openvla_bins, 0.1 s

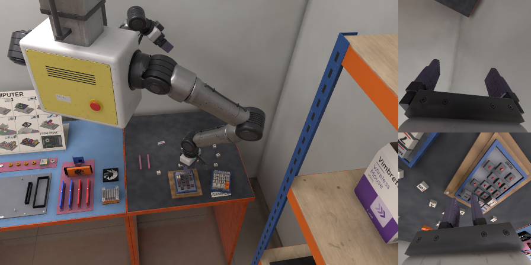R -44 163 1605, -7 71 70, -55 56 -62, 25. L -152 -394 1507, 56 36 75, -43 -65 63, 94. Base. Camera 1298, 7 -71 -70

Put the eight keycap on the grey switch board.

136 124 133 126 151 150 68 128 128 128 128 128 128 255 128 128 128
